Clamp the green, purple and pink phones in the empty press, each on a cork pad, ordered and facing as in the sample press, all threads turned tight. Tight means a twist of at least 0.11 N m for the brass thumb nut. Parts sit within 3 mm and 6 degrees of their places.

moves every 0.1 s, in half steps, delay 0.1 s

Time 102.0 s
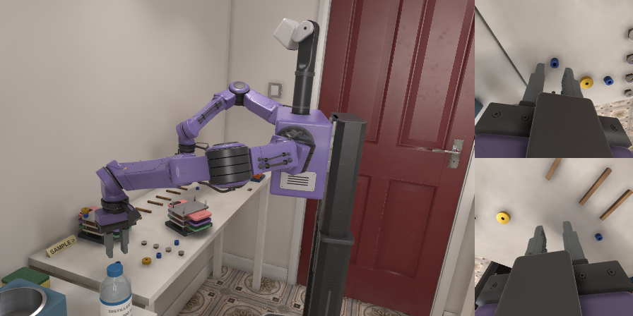C515 R455622589500600500460500592029e504533647 L425631461500600500578500562029e499552427

R538506629e581524587
R535516614
R527528593
R519540560
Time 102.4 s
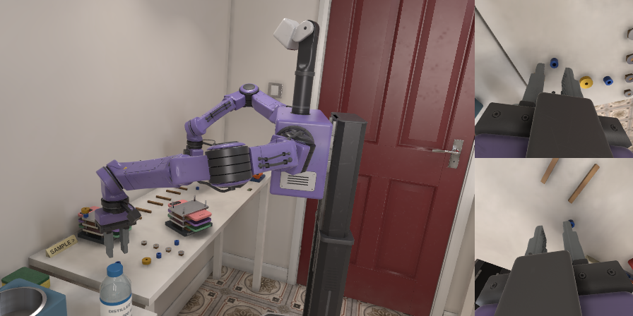C515 R460623607499600500460500592029e517536662 L425631461500600500578500562029e498552427

R511544534
R505534514
R502518506
hold
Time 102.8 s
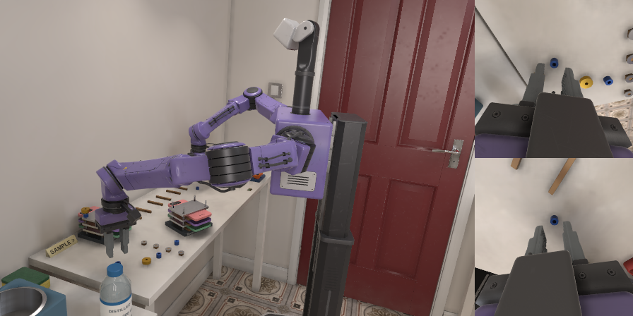C515 R463630617500600500460500592029e521539666 L425631461500600500578500562029e498552427

hold
hold
R502514499
R502528499
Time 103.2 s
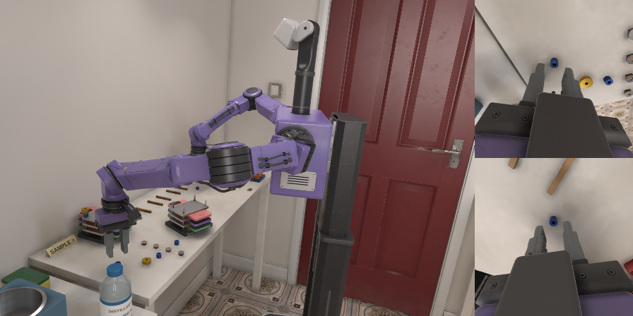C515 R463631617500600500460500592029e521539666 L425631461500600500578500562029e498552427

R502540499e489520498
R502542499499500498500
R500536500
R500526500
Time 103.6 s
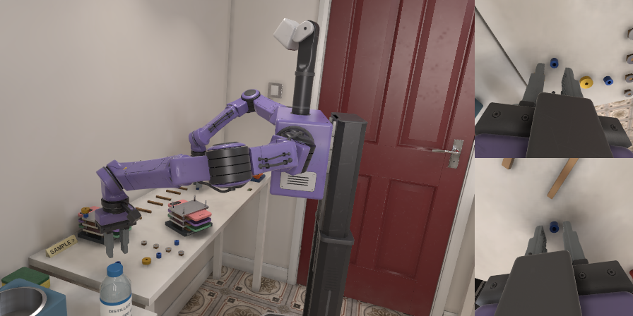C515 R463637617500600500460500592029e519542665 L425631461500600500578500562029e499552427

R500516500
hold
hold
hold
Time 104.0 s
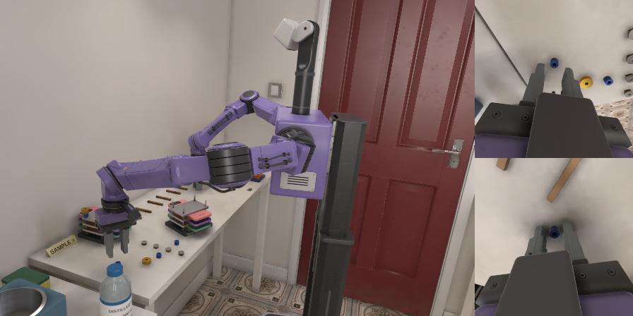C515 R463640617501600500460500592029e518543665 L425631461500600500578500562029e499552427

R500500500500500500481
hold
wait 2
R500496500500500500495
R502476499
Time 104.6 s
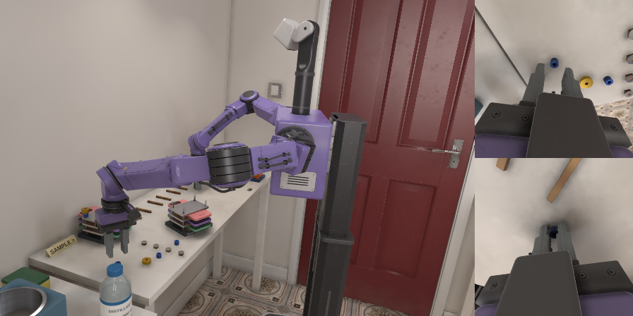C515 R463640617501600500460500592014e518543665 L425631461500600500578500562029e499552427

R502450496
R503420479e516468501
R504402456e506458491
R504408417e480454470
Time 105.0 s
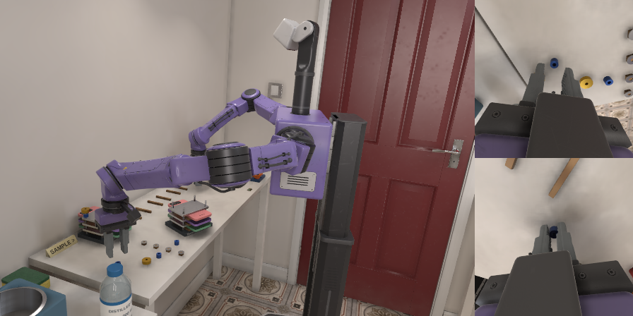C515 R463635616500600500460500592014e520540665 L425631461500600500578500562029e499552427

R508428383
R508452356500498500500
R509468343e427456407
R510476338e426466398
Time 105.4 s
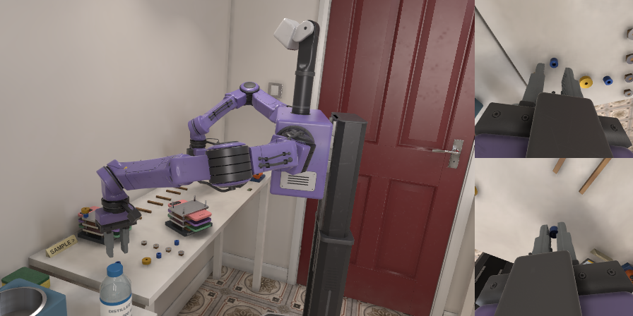C515 R464620599500600500460500592014e514532658 L425631461500600500578500562029e498552427

R512478337e430474390
R512478337e436478381
R512480337e444484376
R510480338e455488373
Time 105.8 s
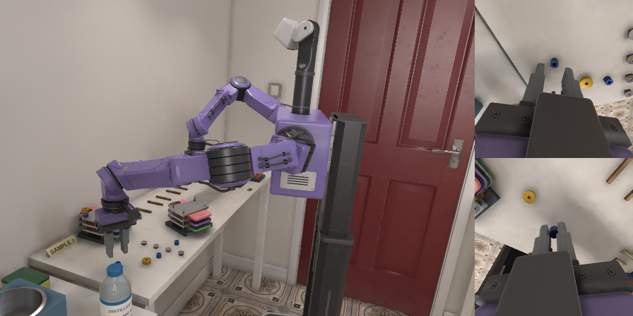C515 R466616576500600501459499591014e502526639 L425631461500600500578500562029e498552427

R509480346e464494377
R508482373e476498398
R506488406e484502424
R504494446e491502455
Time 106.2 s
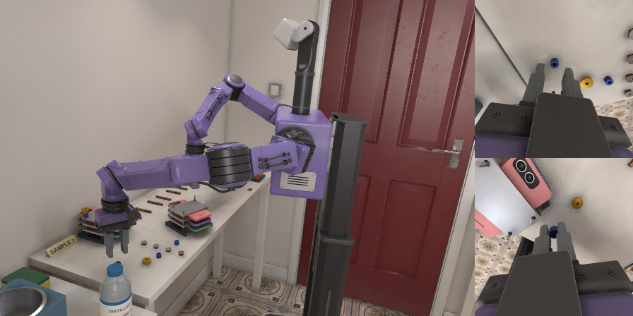C515 R467612547500600501459500591014e495524618 L425631460500600500578500562029e499552427

R500496476e496502481
Re498502494
hold
R500500500
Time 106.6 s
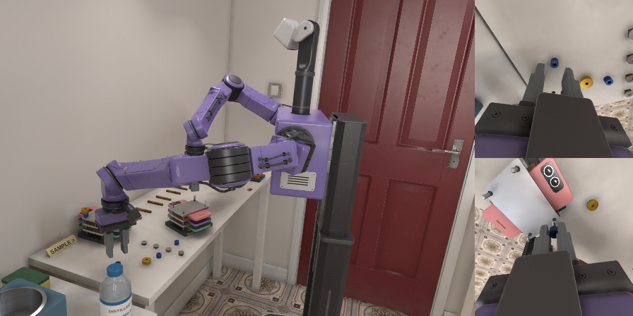C515 R468612540500600500459500591014e494525613 L425631461500600500578500562029e498552427

hold
hold
R504508502
R507516503
R507520503
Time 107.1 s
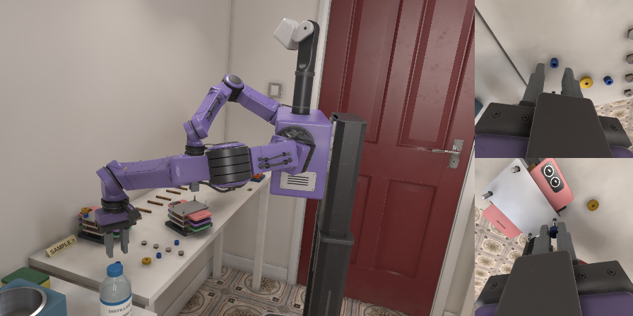C515 R468612540500600500459500591014e494525613 L425631461500600500578500562029e498552427

R504520502
R503524501
R501528502
R500530500
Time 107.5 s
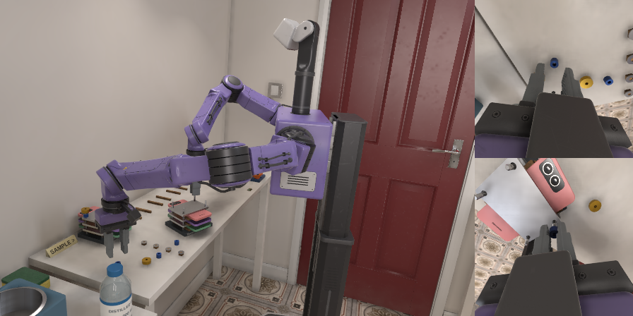C515 R469616540500600500459500591014e494526613 L425631461500600500578500562029e498552427

R500526500
R500518500e494512499
Re496510501
hold
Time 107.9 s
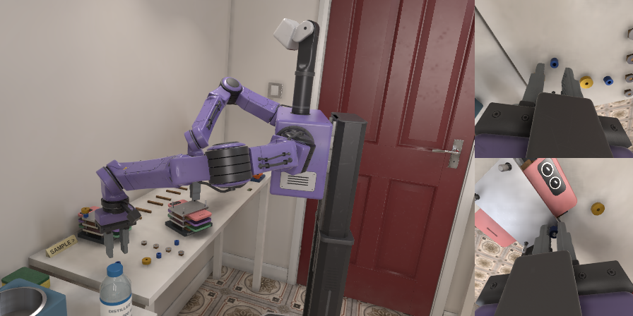C515 R469620540500600500459500591014e493528612 L425631461500600500578500562029e499552427

hold
hold
R500504500
R500508500
hold
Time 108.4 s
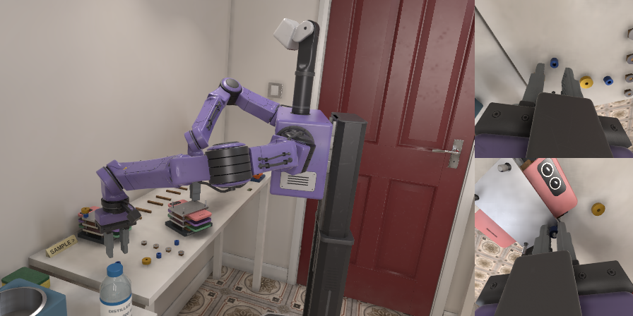C515 R469621540500600500459500591014e493529612 L425631461500600500578500562029e498552427

R500504500501500502510
hold
R501496502
R501476502
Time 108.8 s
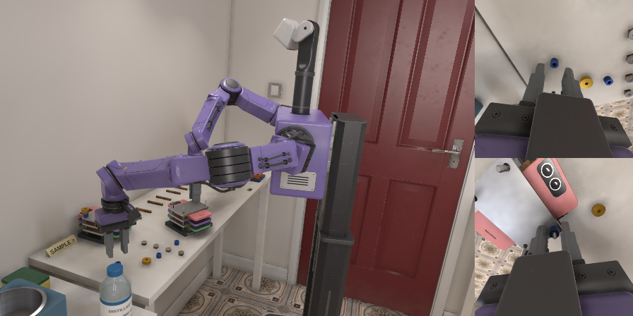C515 R469621540500600500459500591024e492529611 L425631461500600500578500562029e498552427

R501454504500500500516
R498444518e514476527
R499452542
R496472580499496498500
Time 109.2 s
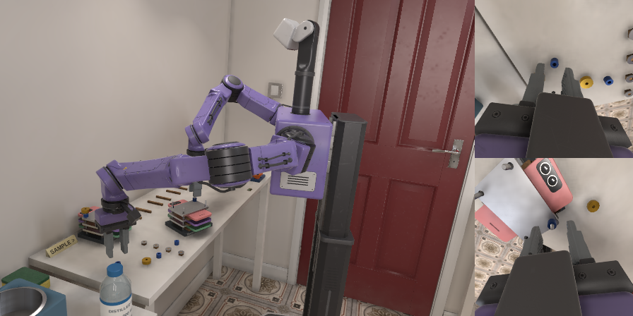C515 R469614542499600500459500591040e494526613 L425631461500600500578500562029e498552427

R495494617499490498500e527498603
R493508645500484500500e537510625
R493514660502480499500e546522635
R492514665502478499500e557528633
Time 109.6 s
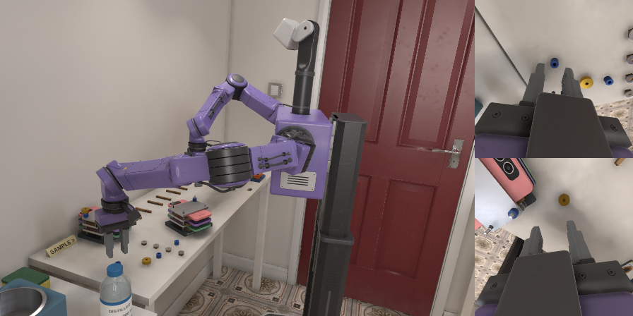C515 R468613561499600499454500589040e498524629 L425631461500600500578500562029e498552427

R493516667502478499500e568534628
R493516667502478499500e578538621
R493516667502478499500e586542611
R493516670502478499500e590546600
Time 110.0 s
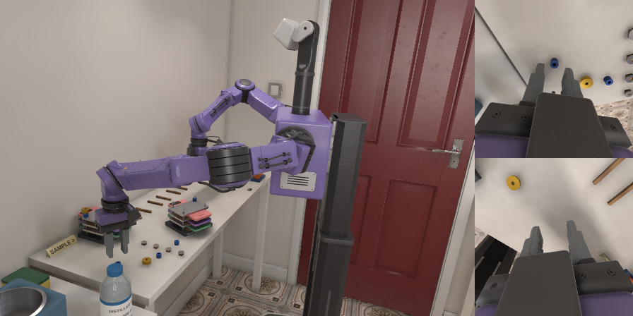C515 R466615589500600499443500582040e509530651 L425631461500600500578500562029e499552427

R493518670503478501500e590548586
R493518670503476501500e592550575
R493518670503476501500e588550561
R493516670502478499500e583548550
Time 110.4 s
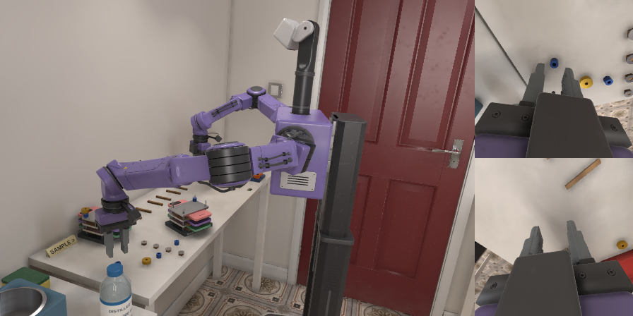C515 R465618617499600499432500574040e525538667 L425631461500600500578500562029e499552427

R493516670502478499500e575542539
R493516670502478499500e564540529
R493518667503478501500e554536522
R493524653503484501500
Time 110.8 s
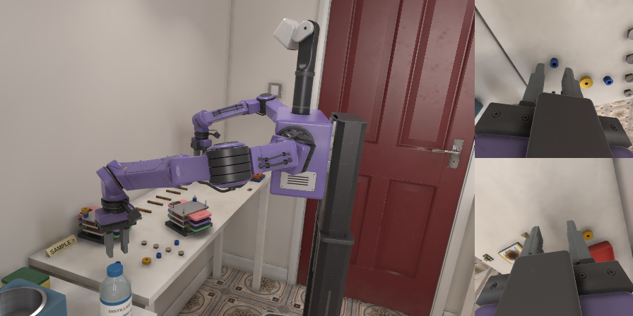C515 R463621645500600499423500564040e538546675 L425631461500600500578500562029e499552427

R494532630503488501500
R497544592
R497550556
R498540526
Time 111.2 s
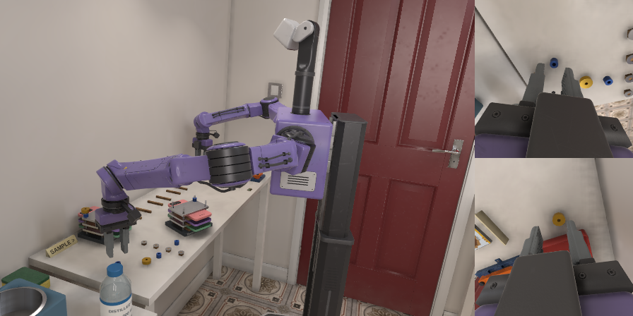C515 R462626665500600499419500559040e543550677 L425631461500600500578500562029e499552427

hold
hold
hold
hold
L500514500
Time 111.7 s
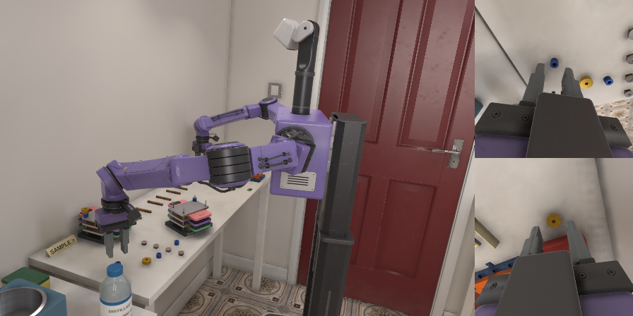C515 R462630667500600500419500559040e542551677 L425631461500600500578500562029e499552427

L501528502
L503540501
L503542501
L502536499
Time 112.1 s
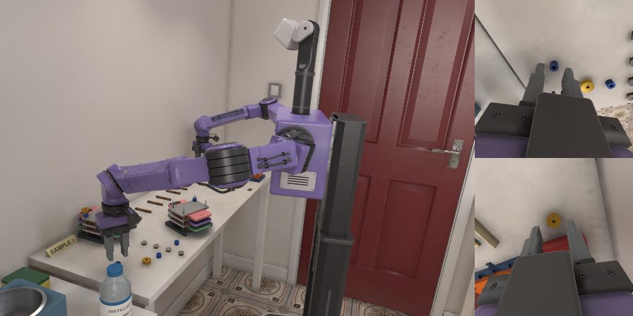C515 R462630667500600500419500559040e542551677 L425633461500600500578500562029e498553428

L500528500
hold
hold
hold
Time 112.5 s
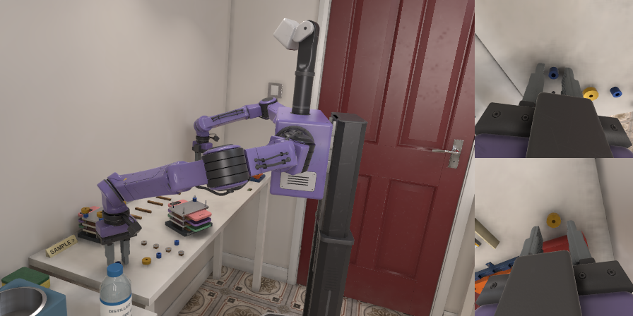C515 R462630667500600500419500559040e542551677 L425639461500600500578500562029e497554428

hold
L500500500500500500480
hold
hold
hold
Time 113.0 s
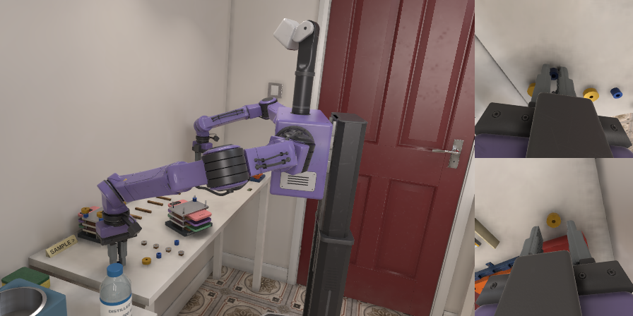C515 R462630667500600500419500559040e542551677 L425640461500600500578500562013e497554428

L500488500
L501466502
L508440512
L522420529
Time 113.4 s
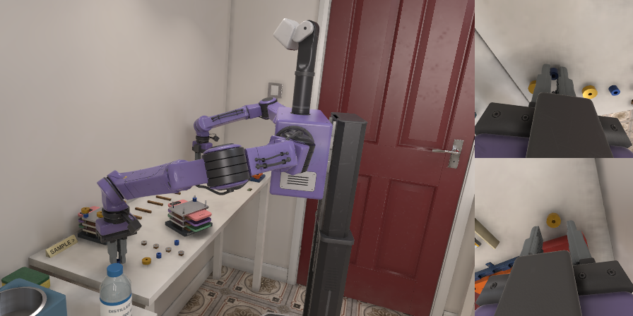C515 R462630667500600500419500559040e542551677 L425638461500600500578500562013e497554428

L542418558e521480485
L564432590
L580448613
L587458624
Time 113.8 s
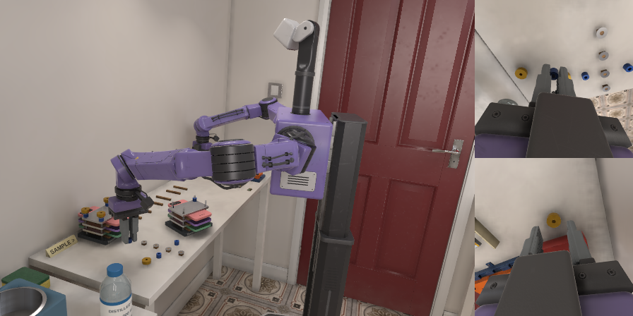C515 R462630667500600500419500559040e542551677 L433624471499600500578501562013e500550426

L594462630
L595462631e479472522
L595464629e471470529
L591464627e464466539
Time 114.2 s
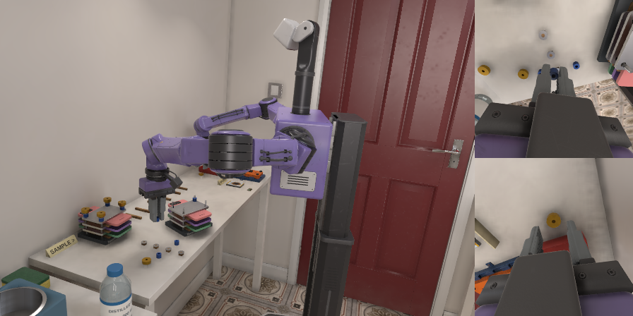C515 R462630667500600500419500559040e542551677 L448617493499600499578501562013e499545428

L581468612
L565476589
L545484559
L524492532
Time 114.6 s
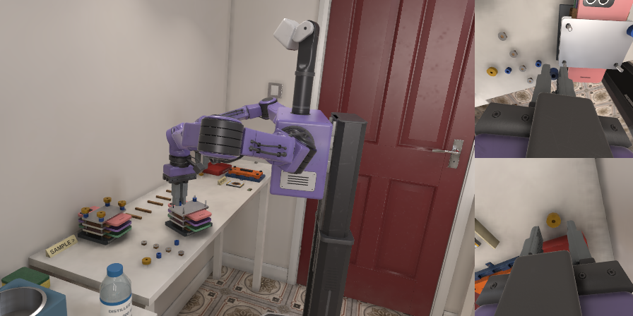C515 R462630667500600500419500559040e542551677 L461612511500600499578501562013e493539435

hold
hold
hold
hold
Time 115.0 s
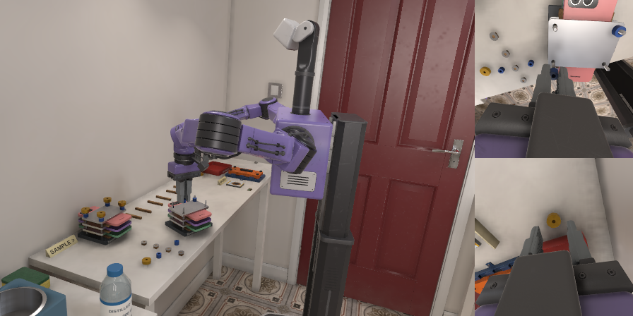C515 R462630667500600500419500559040e542551677 L462611513500600500578500562013e492538437

L503508498
L504516495
L504520495
L501520497
L500524500
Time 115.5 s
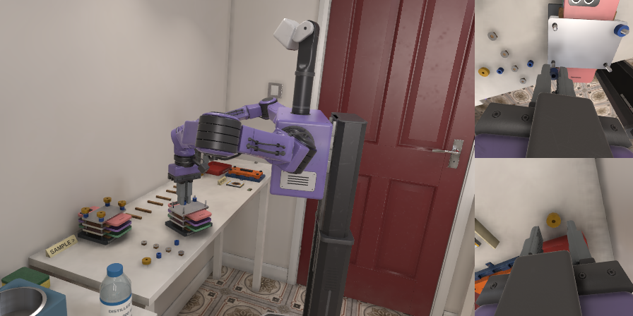C515 R462630667500600500419500559040e542551677 L463613513500600500578500562013e492538436

L500528500
L500528500
L500526500e494518499
hold
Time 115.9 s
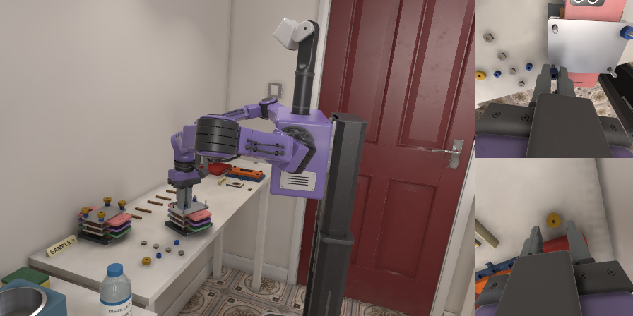C515 R462630667500600500419500559040e542551677 L463618513500600500578500562013e491540437

hold
hold
hold
hold
L499502498
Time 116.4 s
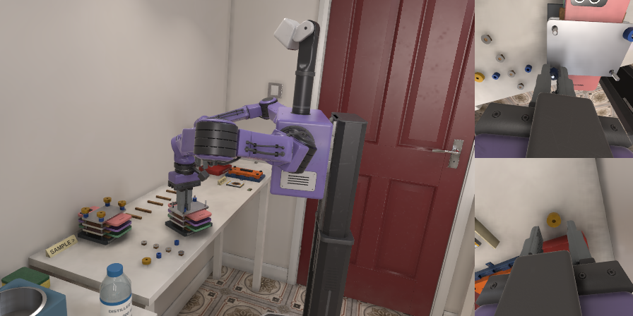C515 R462630667500600500419499559040e542550677 L463619513500600500578500562013e490541437

L499504498
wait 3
L499506498
hold
hold
L501504497
L499502496
L499504496
hold
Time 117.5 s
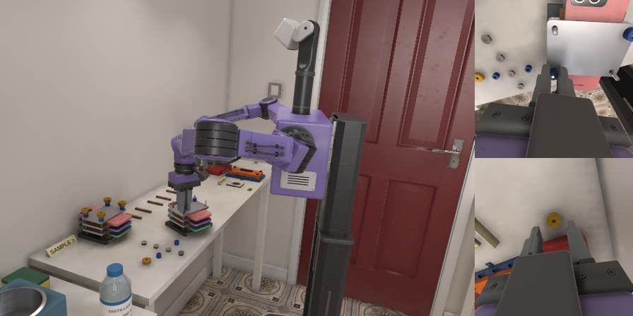C515 R462630667500600500419500559040e542551677 L463619513500600500578500562013e491542437

hold
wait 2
L499506498
L499510498
hold
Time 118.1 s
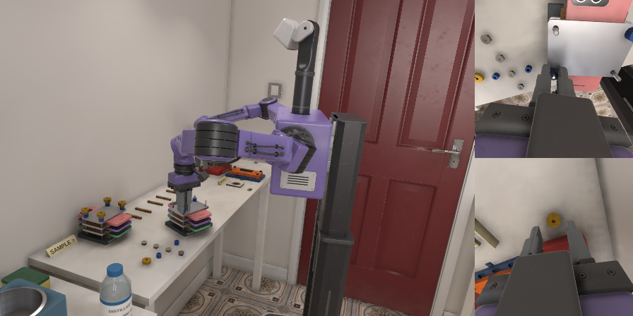C515 R462630667500600500419500559040e542550677 L463620512500600500578500562013e491542436

L502506499500500500511
hold
hold
L500500500
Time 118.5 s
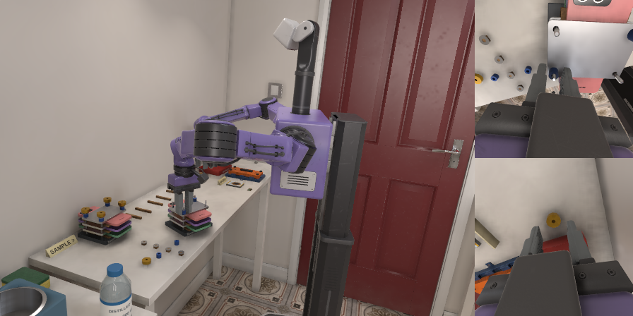C515 R462630667500600500419500559040e542550677 L463621512500600500578500562024e490542437

L500496500
L500476500
L498456497500500500505
L493448483500498500500
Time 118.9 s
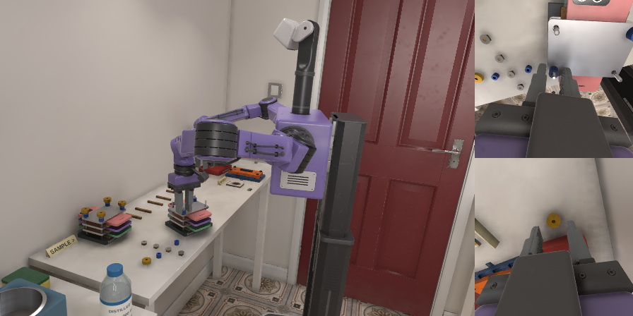C515 R462630667500600500419500559040e542550677 L463619512500600500578500562024e491542436

L488456462500494500500
L475480425500486500500e548514450
L464502391500480500500e562534438
L456522365500476500500e573544433
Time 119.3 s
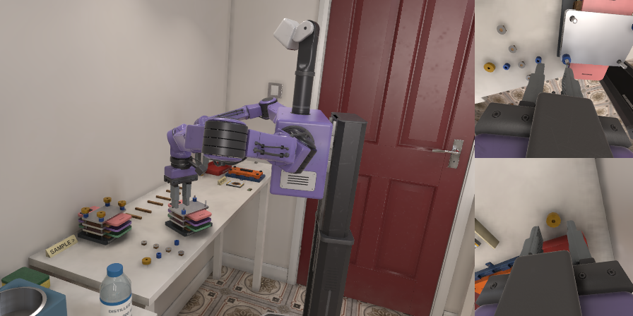C515 R462630667500600500419500559040e542550677 L460613504500600500575500566029e496540432

L454534355500474500500e575548439
L459554368498472501500e562548453
L468572393497474499500
L479580430497482499500
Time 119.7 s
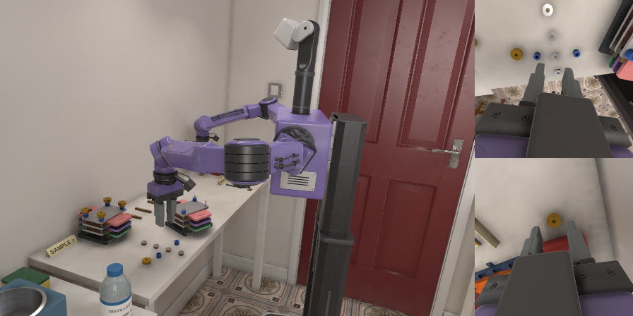C515 R462630667500600500419499559040e542551677 L453619482500600501564499577029e508548421

L488572462
L494548485
L499524496
hold
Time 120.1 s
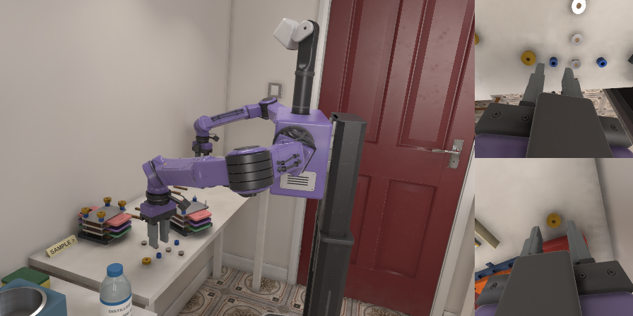C515 R462630667500600500419500559040e542550677 L451630475500600500560500580029e510552420

hold
hold
L500514500
L500528500500498500500
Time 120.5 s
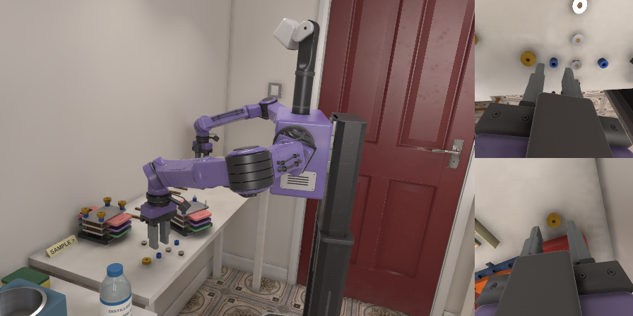C515 R462630667500600500419500559040e542550677 L451631475500600500560500580029e509552420

L500540500
L500542500
L500536500
L500526500
